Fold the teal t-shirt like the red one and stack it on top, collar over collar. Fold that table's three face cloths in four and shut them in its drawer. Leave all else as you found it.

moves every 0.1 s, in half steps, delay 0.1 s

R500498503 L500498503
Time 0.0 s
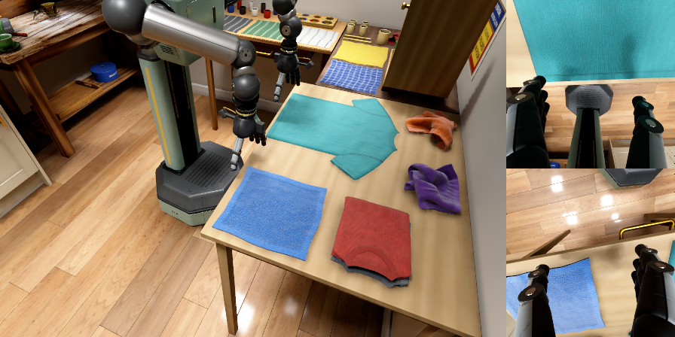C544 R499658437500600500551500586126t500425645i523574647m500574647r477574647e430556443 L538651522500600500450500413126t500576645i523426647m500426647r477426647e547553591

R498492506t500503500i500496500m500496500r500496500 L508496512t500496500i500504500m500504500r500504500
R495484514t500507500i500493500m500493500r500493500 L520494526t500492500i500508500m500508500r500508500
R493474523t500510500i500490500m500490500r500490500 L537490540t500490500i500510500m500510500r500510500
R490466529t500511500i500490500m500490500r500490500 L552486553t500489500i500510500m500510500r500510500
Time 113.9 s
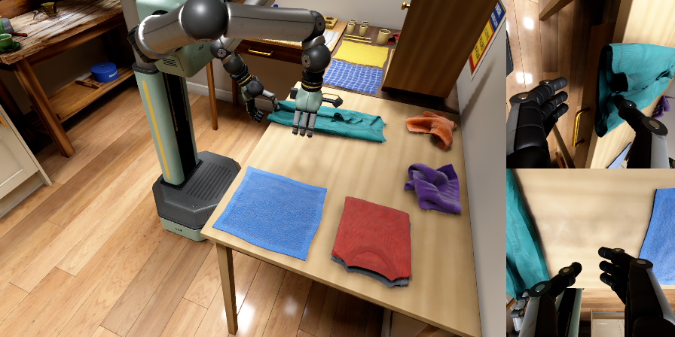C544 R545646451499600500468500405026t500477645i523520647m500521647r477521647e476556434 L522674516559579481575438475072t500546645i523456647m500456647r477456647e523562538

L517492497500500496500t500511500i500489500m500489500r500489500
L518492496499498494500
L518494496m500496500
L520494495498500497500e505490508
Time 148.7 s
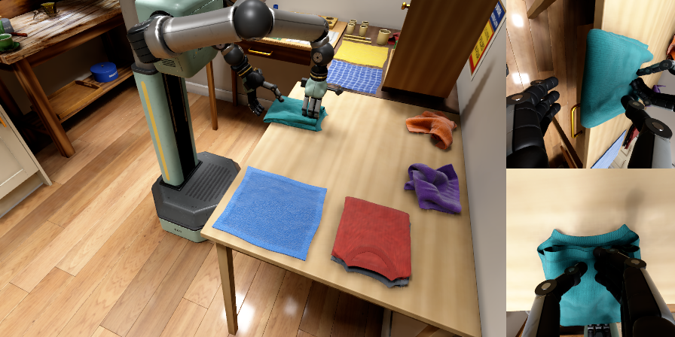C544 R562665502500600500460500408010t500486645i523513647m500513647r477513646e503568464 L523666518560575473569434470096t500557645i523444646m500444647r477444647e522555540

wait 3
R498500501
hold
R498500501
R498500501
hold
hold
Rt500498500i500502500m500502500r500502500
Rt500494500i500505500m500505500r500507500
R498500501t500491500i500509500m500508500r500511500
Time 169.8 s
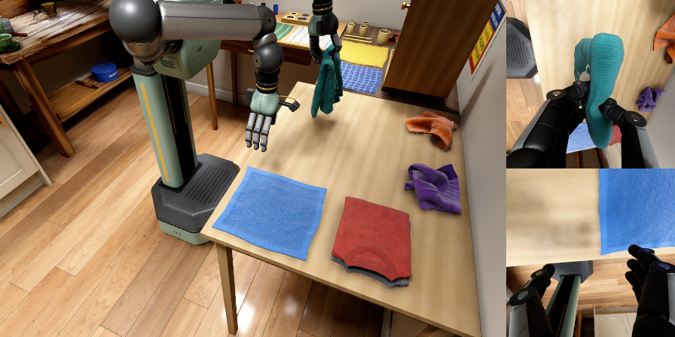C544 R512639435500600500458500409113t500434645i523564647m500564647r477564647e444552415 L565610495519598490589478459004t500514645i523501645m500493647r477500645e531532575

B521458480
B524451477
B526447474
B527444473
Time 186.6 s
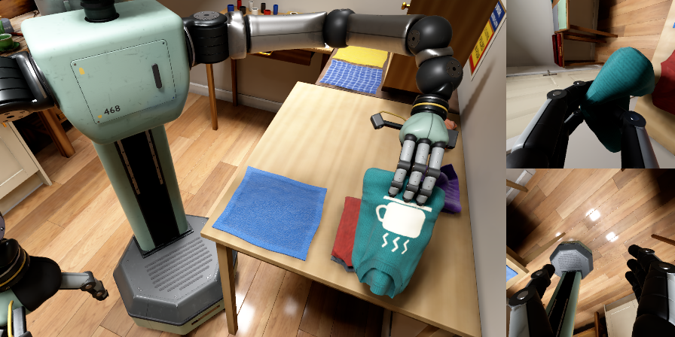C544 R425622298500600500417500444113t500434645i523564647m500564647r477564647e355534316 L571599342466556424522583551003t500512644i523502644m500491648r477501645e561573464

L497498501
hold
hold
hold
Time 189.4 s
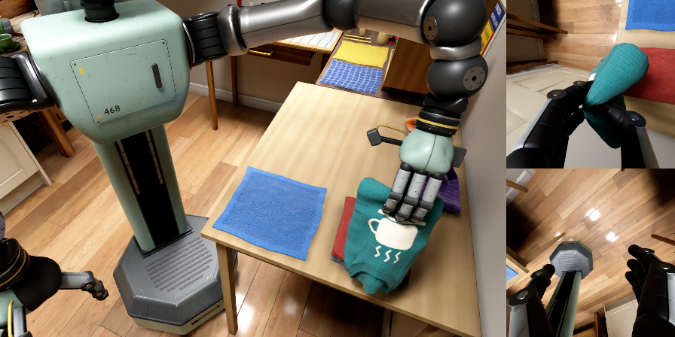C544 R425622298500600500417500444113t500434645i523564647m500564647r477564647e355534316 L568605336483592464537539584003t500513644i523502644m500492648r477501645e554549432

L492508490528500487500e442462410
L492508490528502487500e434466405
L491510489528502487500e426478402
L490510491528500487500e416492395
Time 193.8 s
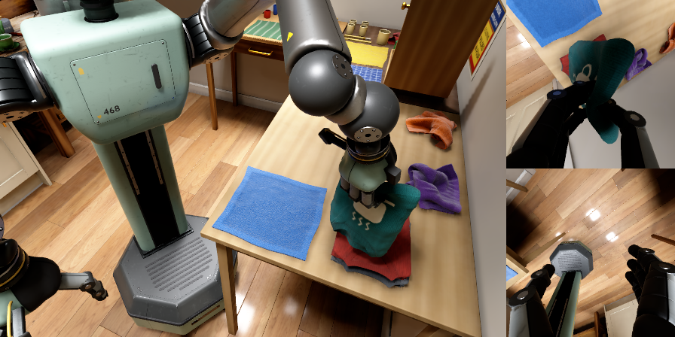C544 R425622298500600500417500444113t500434645i523564647m500564647r477564647e355534316 L558605349536590524573457553003t500513644i523502644m500492648r477501645e517521402

L486498532512520479500
L489498531511520481500
L488498533509520480500
L489498534510522478500e469480503
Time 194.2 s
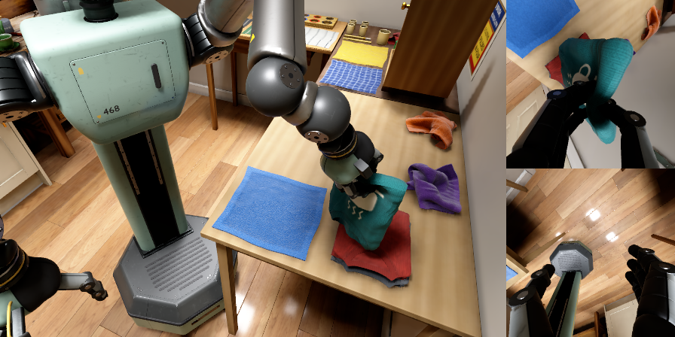C544 R425622298500600500417500444113t500434645i523564647m500564647r477564647e355534316 L556604356553581524572442538003t500513644i523502644m500492648r477501645e513516405

L489500534512520479500e461480500
L488500533511520481500e468484498
L491500528508516484500
L495500521507510490500
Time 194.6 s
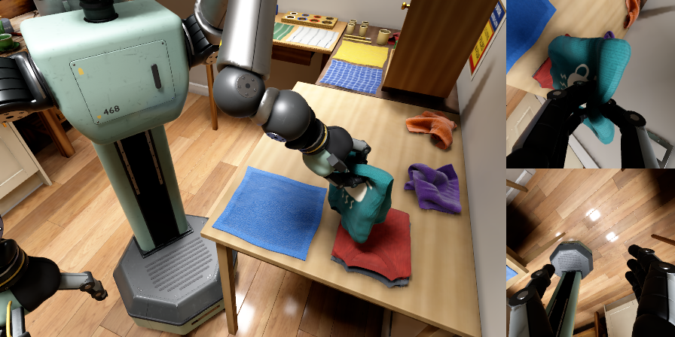C544 R425622298500600500417500444113t500434645i523564647m500564647r477564647e355534316 L553604362569570521566428522003t500513644i523502644m500492648r477501645e507511407

L498500511503504495500
L499498504
hold
hold
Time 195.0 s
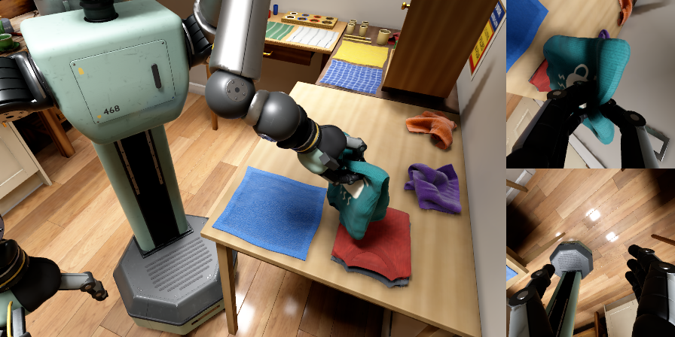C544 R425622298500600500417500444113t500434645i523564647m500564647r477564647e355534316 L553604364572567520564426518003t500513644i523502644m500492648r477501645e505510406

hold
hold
L502498504
hold
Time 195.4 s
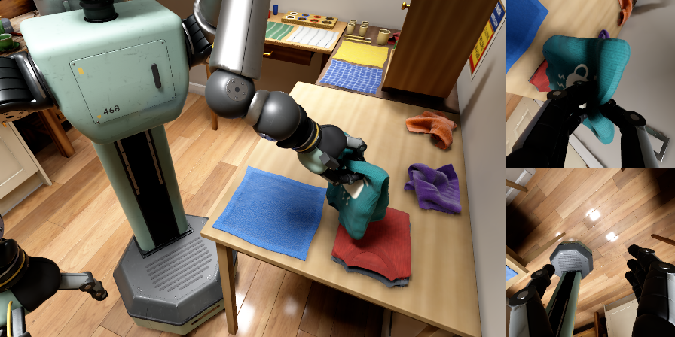C544 R425622298500600500417500444113t500434645i523564647m500564647r477564647e355534316 L553604364571567520564426518003t500513644i523502644m500492648r477501645e505510406

hold
hold
hold
hold
hold
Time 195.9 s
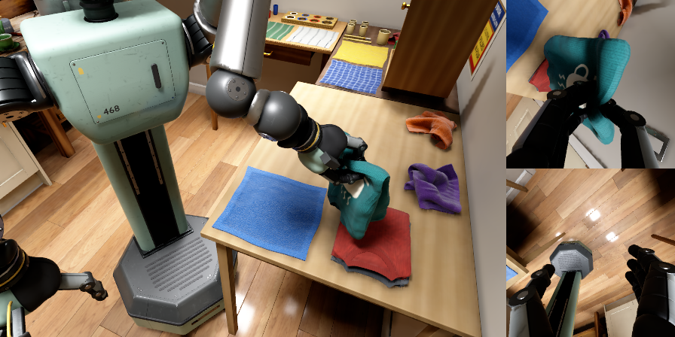C544 R425622298500600500417500444113t500434645i523564647m500564647r477564647e355534316 L553604364571567520564426518003t500513644i523502644m500492648r477501645e505510407

hold
Li500496501r500497500
Li500497500
Li500497500r500497500
Li500497500r500497500
Li500497500r500497500
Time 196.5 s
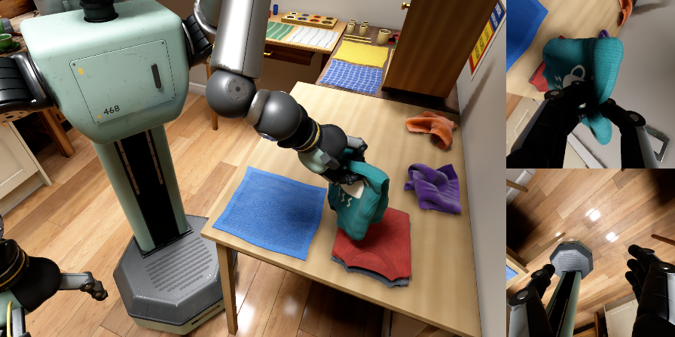C544 R425622298500600500417500444113t500434645i523564647m500564647r477564647e355534316 L553604364571567520564426518003t500512644i523499645m500492648r477498645e505510407

Li500497500r500497500
Li500496500r500497500
Li500496501r500496500
Li500495501r500496500
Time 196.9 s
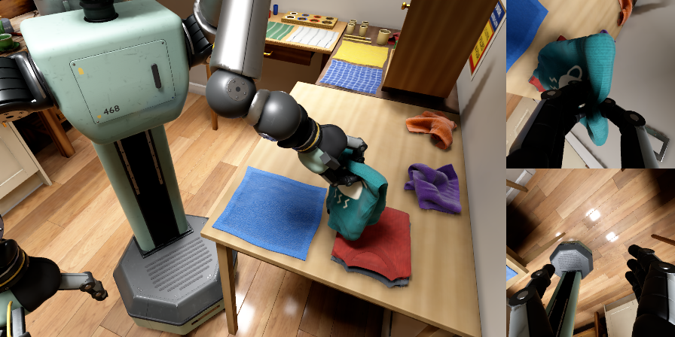C544 R425622298500600500417500444113t500434645i523564647m500564647r477564647e355534316 L553604364571567520564426518003t500512644i523495645m500491648r477495645e505510407

Li500495501r500496501
Li500495501r500495501
Li500495501r500495501
Li500495501r500495501
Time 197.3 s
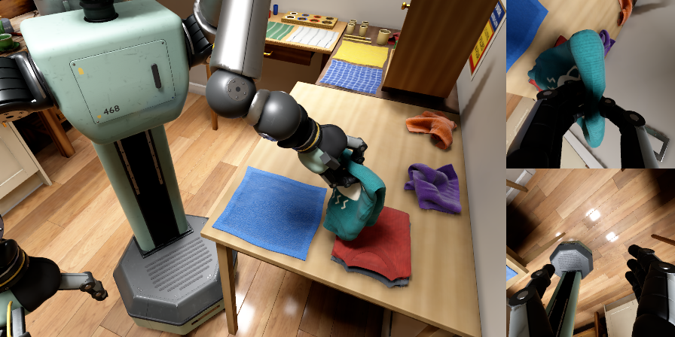C544 R425622298500600500417500444113t500434645i523564647m500564647r477564647e355534316 L553604364571567520564426518003t500512644i523490646m500491648r477491646e505510407

Lr500495501
hold
Lr500498500
hold
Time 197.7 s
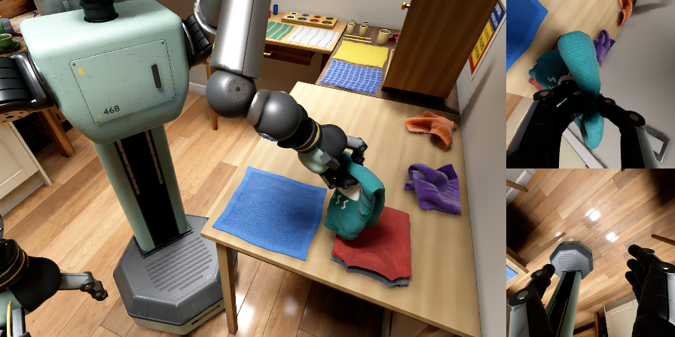C544 R425622298500600500417500444113t500434645i523564647m500564647r477564647e355534316 L553604364571567520564426518003t500511644i523485647m500491648r477485647e505510407

hold
hold
hold
hold
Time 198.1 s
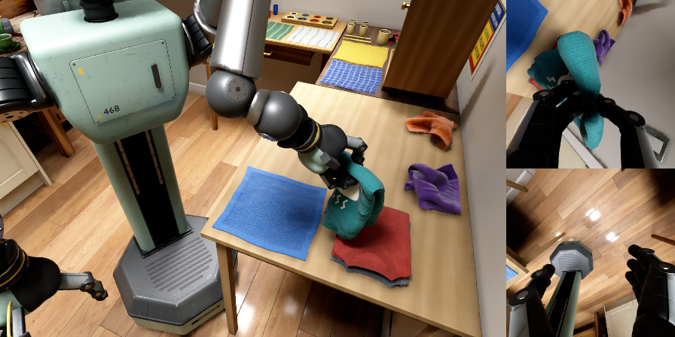C544 R425622298500600500417500444113t500434645i523564647m500564647r477564647e355534316 L553604364571567520564426518003t500511644i523484647m500491648r477484647e505510407

hold
hold
hold
hold
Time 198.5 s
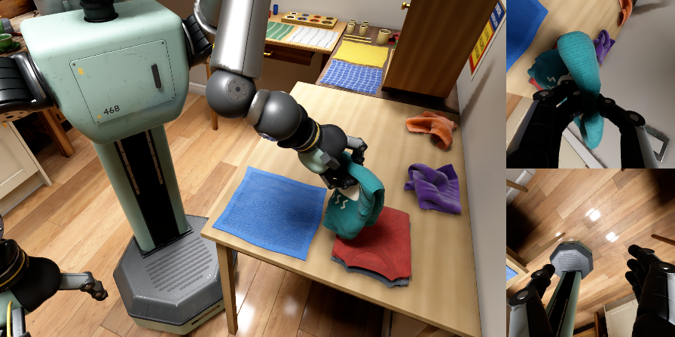C544 R425622298500600500417500444113t500434645i523564647m500564647r477564647e355534316 L553604364571567520564426518003t500511644i523484647m500491648r477484647e505510407

hold
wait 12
Lt500496501m500502499
hold
Lt500497500
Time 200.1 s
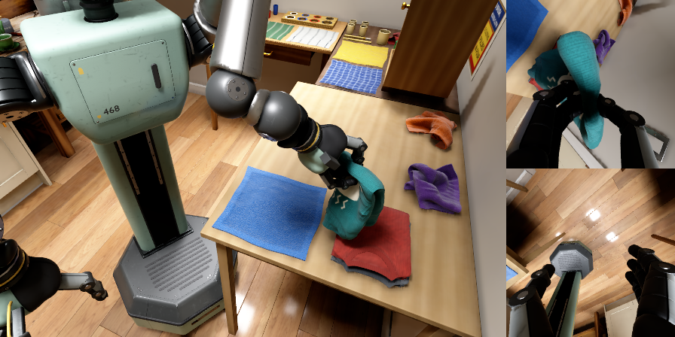C544 R425622298500600500417500444113t500434645i523564647m500564647r477564647e355534316 L553604364571567520564426518003t500511644i523484647m500490648r477484647e505510407

Lt500497499m500504498
hold
hold
hold
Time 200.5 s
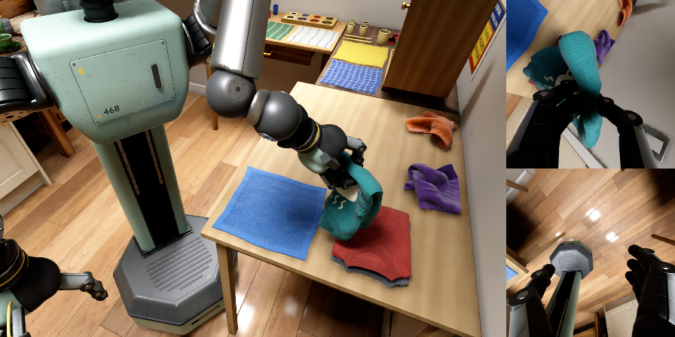C544 R425622298500600500417500444113t500434645i523564647m500564647r477564647e355534316 L553604364571567520564426518004t500510645i523484647m500489648r477484647e505510407

hold
hold
L503498495497496505500
L506498487493490510500
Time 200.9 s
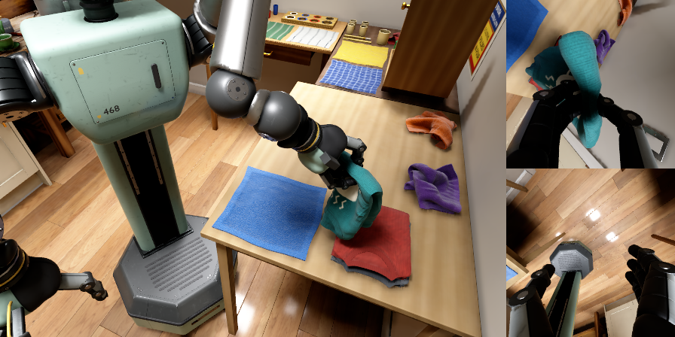C544 R425622298500600500417500444113t500434645i523564647m500564647r477564647e355534316 L553604364572567520564426518004t500510645i523484647m500488648r477484647e505510407

L509498480492484516500
L511498473489482519500
L513498470488480521500
L512498472488478521500
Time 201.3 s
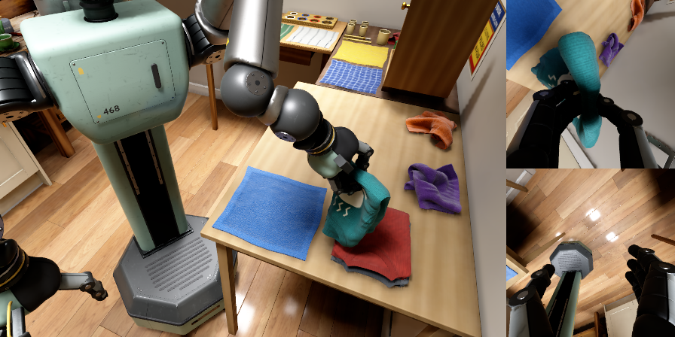C544 R425622298500600500417500444113t500434645i523564647m500564647r477564647e355534316 L555604359562575523569434529004t500510645i523484647m500488648r477484647e509512406

L512498472488480521500
L512498475488480521500
L512498475488480521500e526534483
L512500475488478521500
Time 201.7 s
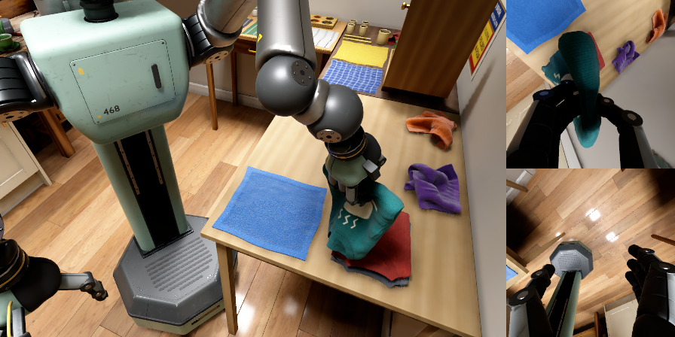C544 R425622298500600500417500444113t500434645i523564647m500564647r477564647e355534316 L557604352545586524573449546004t500510645i523484647m500488648r477484647e513517404

L514502476488478521500
L514500476487478520500
L514500476484478516500
L514502476484476513500
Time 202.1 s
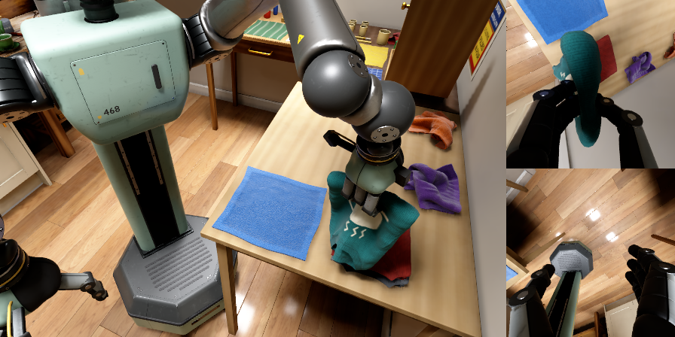C544 R425622298500600500417500444113t500434645i523564647m500564647r477564647e355534316 L560605346527594522571465562004t500510645i523484647m500488648r477484647e517524401

L513504477485476512500
L514506476485476512500
L514508476482476512500m500505498
L515508478482476512500
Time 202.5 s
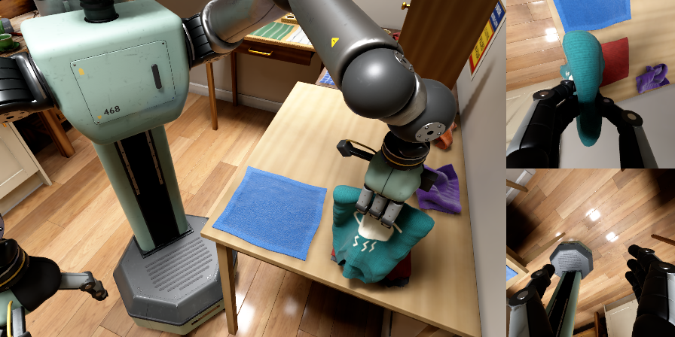C544 R425622298500600500417500444113t500434645i523564647m500564647r477564647e355534316 L562606340514598515561480577004t500510645i523484647m500489648r477484647e520530398

L515508481483476510500
L513510480485476512500e513524492
L511506483486480510500e511516495
L507504490491488506500e507512500
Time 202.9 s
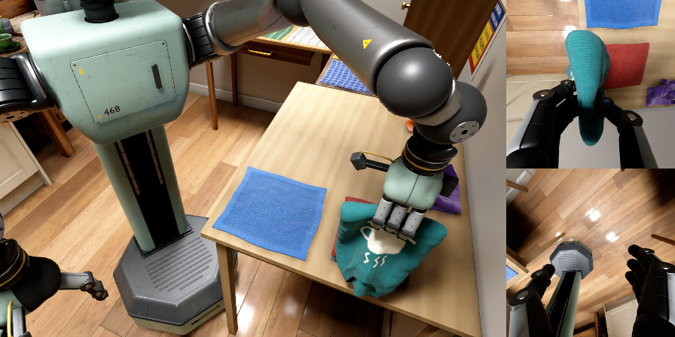C544 R425622298500600500417500444113t500434645i523564647m500564647r477564647e355534316 L565608334503600504547495588004t500510645i523484647m500489648r477484647e525535397

L501502498495494504500
hold
L499498504
hold
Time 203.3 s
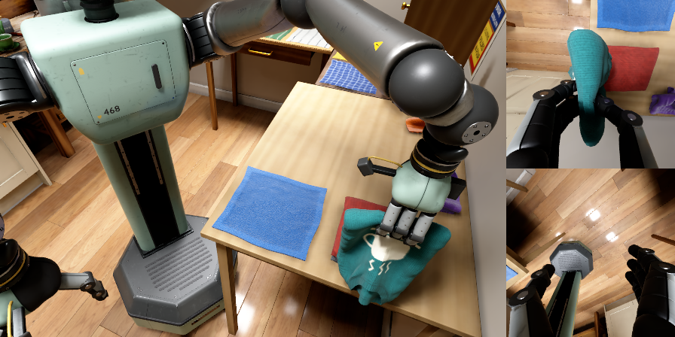C544 R425622298500600500417500444113t500434645i523564647m500564647r477564647e355534316 L566609332500600500541500591004t500510645i523484647m500489648r477484647e526536398

hold
hold
hold
hold
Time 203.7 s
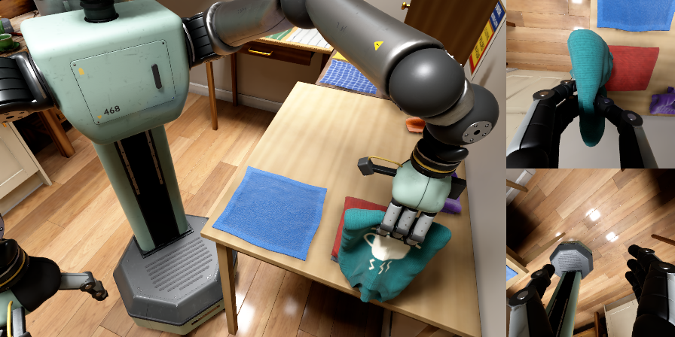C544 R425622298500600500417500444113t500434645i523564647m500564647r477564647e355534316 L567609332500600500541500591004t500510645i523484647m500489648r477484647e526536398

hold
hold
hold
hold
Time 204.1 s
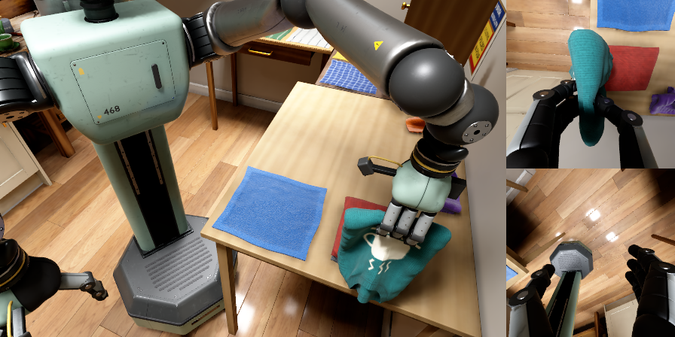C544 R425622298500600500417500444113t500434645i523564647m500564647r477564647e355534316 L567609332500600500541500591004t500510645i523484647m500489648r477484647e526536398

hold
hold
hold
hold
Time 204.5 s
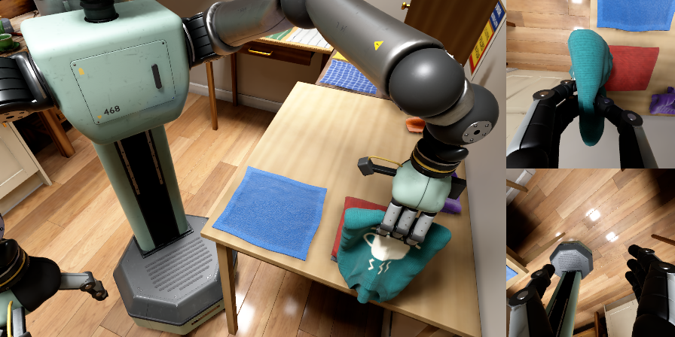C544 R425622298500600500417500444113t500434645i523564647m500564647r477564647e355534316 L567609332500600500541500591004t500510645i523484647m500489648r477484647e526536398

hold
hold
hold
hold
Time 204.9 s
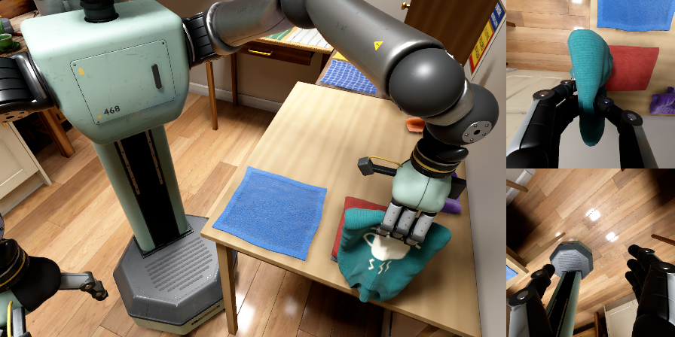C544 R425622298500600500417500444113t500434645i523564647m500564647r477564647e355534316 L567609332500600500541500591004t500510645i523484647m500489648r477484647e526536398

hold
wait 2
L496506499
L493516496497500501500
L493526493
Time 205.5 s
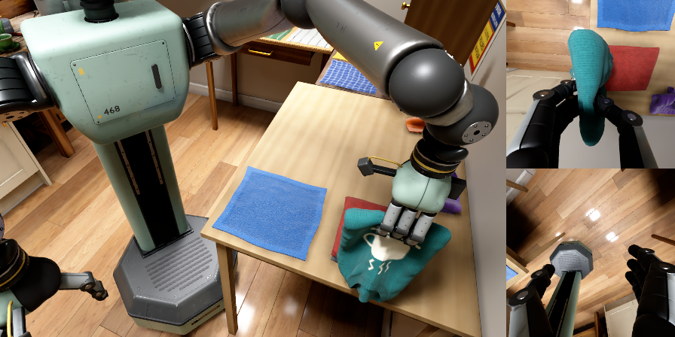C544 R425622298500600500417500444113t500434645i523564647m500564647r477564647e355534316 L566609332500600500541500591004t500510645i523484647m500489648r477484647e526536398

L496534495496500502500
L497538501493500503500
L502536508493500503500
L505534518493500503500
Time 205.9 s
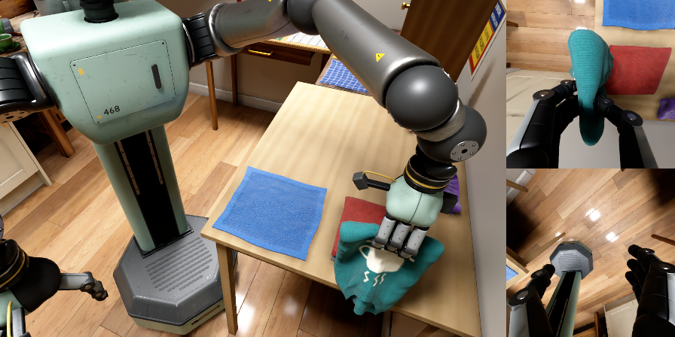C544 R425622298500600500417500444113t500434645i523564647m500564647r477564647e355534316 L566617330499600497541503591004t500510645i523484647m500489648r477484647e531539400

L509530523493500503500
L512522529491500503500
L513516535491500503500
L514512536491500503500
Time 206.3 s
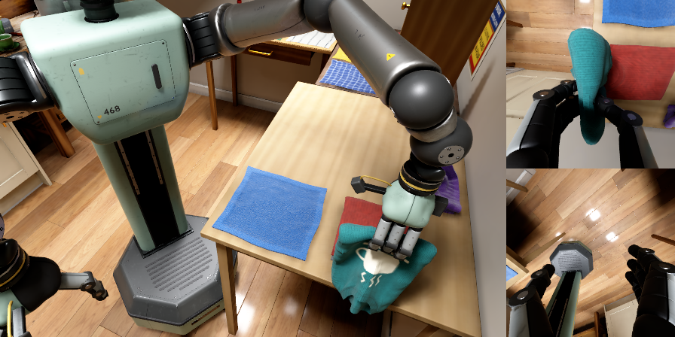C544 R425622298500600500417500444113t500434645i523564647m500564647r477564647e355534316 L567624334496600492541509591004t500510645i523484647m500489648r477484647e539541409

L514512536493500503500
L514512536492500504500
L514512536489500505500e535522552
L515514539489500505500e534526557
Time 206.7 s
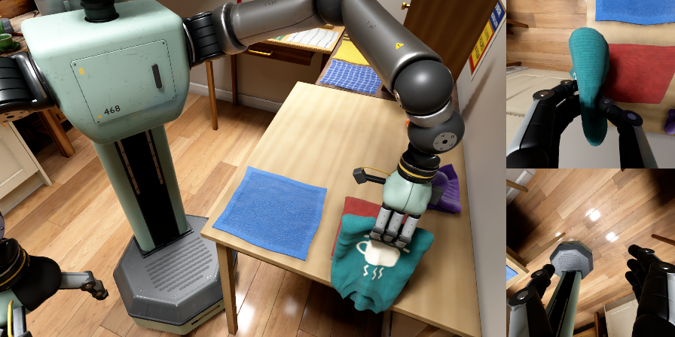C544 R425622298500600500417500444113t500434645i523564647m500564647r477564647e355534316 L571627341494599486541515590004t500510645i523484647m500489648r477484647e547542421

L516514540489500505500
L516512537489500505500
L514512533492500504500
L510510528493500503500
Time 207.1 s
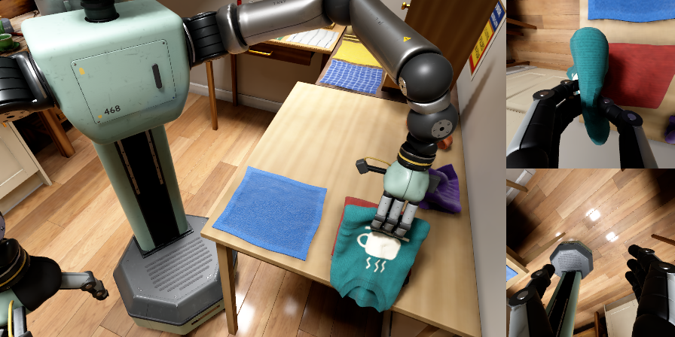C544 R425622298500600500417500444113t500434645i523564647m500564647r477564647e355534316 L574630349490597478540524588004t500510645i523484647m500489648r477484647e554547434

L507506519
L502500511497500501500
hold
hold
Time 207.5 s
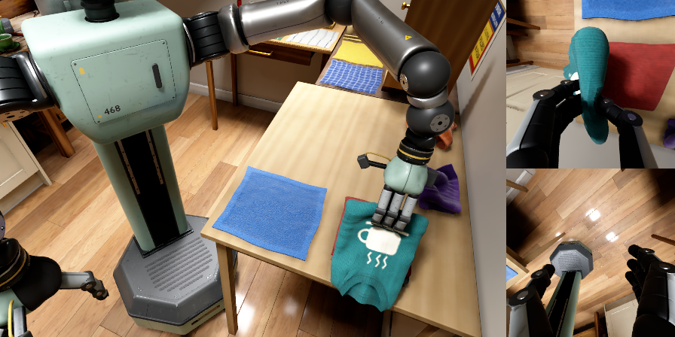C544 R425622298500600500417500444113t500434645i523564647m500564647r477564647e355534316 L576632353489596475540528587004t500510645i523484647m500489648r477484647e556549440

hold
L499498502
hold
L497498501
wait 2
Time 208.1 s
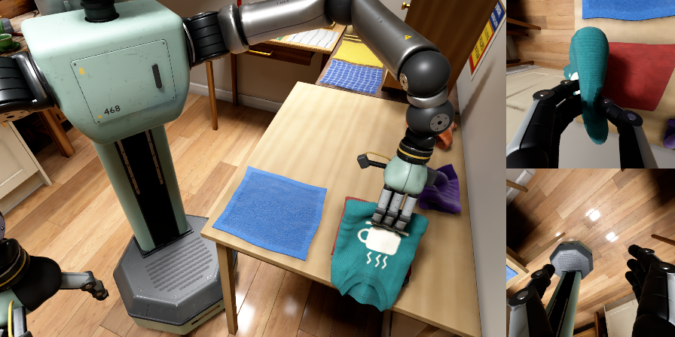C544 R425622298500600500417500444113t500434645i523564647m500564647r477564647e355534316 L576632353489596475540528587004t500510645i523484647m500489648r477484647e556549440

hold
L503502509497500501500
L507508519493500503500
L510514528492498504500
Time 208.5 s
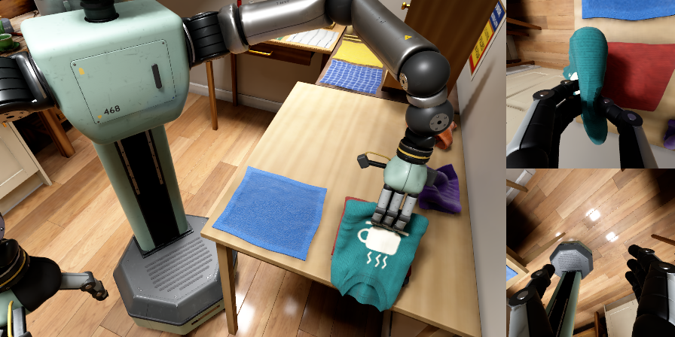C544 R425622298500600500417500444113t500434645i523564647m500564647r477564647e355534316 L576633354488596474540529587004t500510645i523484647m500489648r477484647e556550441

L512518532489500505500
L513520535487500505500
L513520535486500507500
L513520535486500507500
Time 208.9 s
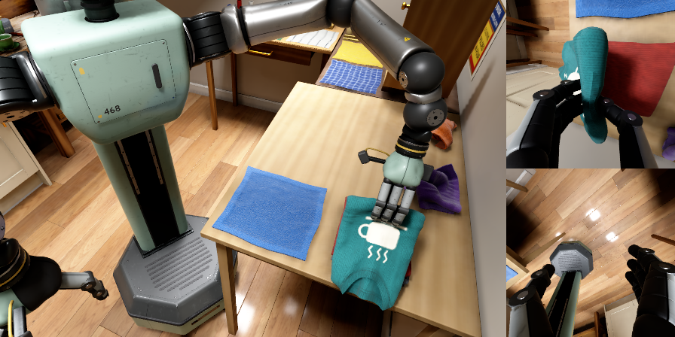C544 R425622298500600500417500444113t500434645i523564647m500564647r477564647e355534316 L579637360485593465538538584004t500510645i523484647m500489648r477484647e559555452

L513522535486500507500
L512522532484500506500
L512524532484500506500
L512526532483500508500
